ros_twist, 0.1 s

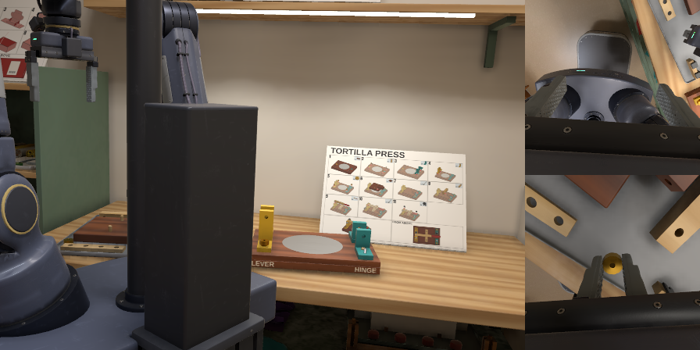R 347 -304 77, 1 0 -100, -16 -99 0, 22. L 304 -53 403, 0 0 -100, 0 -100 0, 110. Base. Camera -648 466 436, 62 -76 -17, -77 -64 4

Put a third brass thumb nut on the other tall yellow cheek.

right_twist: {linear: {x: -0.024, y: -0.033, z: 0.029}, angular: {x: 0.01, y: 0.01, z: -0.77}}
right_gripper: {position: 0.000}
left_twist: {linear: {x: 0.000, y: 0.000, z: 0.000}, angular: {x: 0.00, y: 0.00, z: 0.00}}
left_gripper: {position: 0.110}
cmd_vel: {linear: {x: 0.000, y: 0.000}, angular: {z: 0.00}}
